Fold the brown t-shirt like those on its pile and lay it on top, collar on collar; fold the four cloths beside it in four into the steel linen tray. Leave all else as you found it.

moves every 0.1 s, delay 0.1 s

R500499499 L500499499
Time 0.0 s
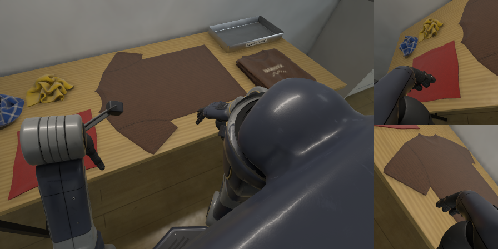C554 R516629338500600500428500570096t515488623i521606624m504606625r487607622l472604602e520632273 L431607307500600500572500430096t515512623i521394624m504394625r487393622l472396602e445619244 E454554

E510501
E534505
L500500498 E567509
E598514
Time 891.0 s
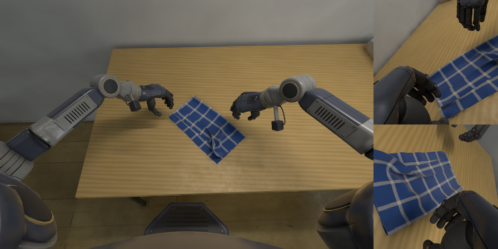C560 R549648340516598511404513524028t515525624i521569625m504568625r488569621l472571609e611586269 L474645349525596491424514437034t515478624i521429626m504428625r488428622l472426609e391599279 E500560

R493492480492485505500e500496505
R493492482493486506500e500495506
R494491485495488506500e500496504
R495492487496490505500e500498503
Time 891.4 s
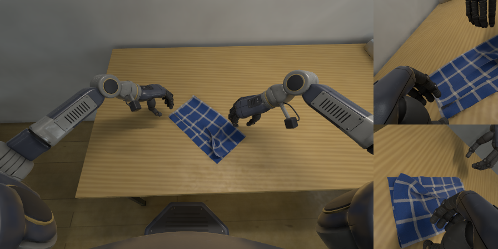C560 R546645333506600503400506501028t515525624i521569625m504568625r488569621l472571609e611585270 L474645349525596491424514437034t515478624i521429626m504428625r488428622l472426609e391599279 E500560

R495493489497492504500e500498503
R496494492498494504500
R498495495499496503500
R499497497499497501500
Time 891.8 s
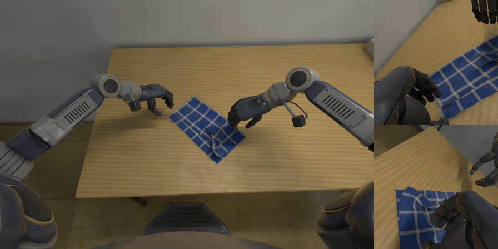C560 R544642329500600501400500492028t515525624i521569625m504568625r488569621l472571609e611584270 L474645349525596491424514437034t515478624i521429626m504428625r488428622l472426609e391599279 E500560

R499499498
R499500499500500500500
hold
hold
hold
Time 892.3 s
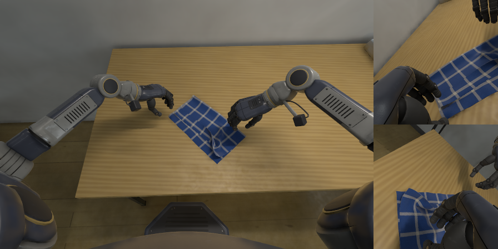C560 R544642329500600500400500491028t515525624i521569625m504568625r488569621l472571609e611584271 L474645350525596491424514437034t515478624i521429626m504428625r488428622l472426609e391599279 E500560

Rt500495501i500506501m500496497r500499500
Rt499483502i498519502m501483485r500487493l502493498
Rt500471501i496527501m501478468r502472472l505477487
Rt500469498i495527498m502482459r502474456l507470469
Rt500478497i496519496m501491469r502486456l505477460
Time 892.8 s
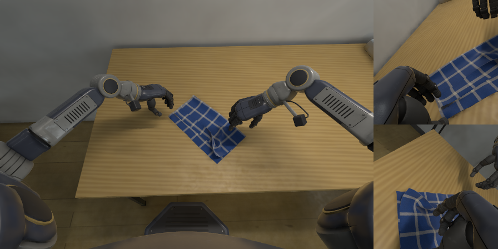C560 R544642329500600500400500491057t515499626i517596627m505545593r490542594l477547595e611584271 L474645349525596491424514437034t515478624i521429626m504428625r488428622l472426609e391599279 E500560

Ri498510497r500499474l502491468
Rm500499494r500501489
Rm500501495r500501496
Rl500500498
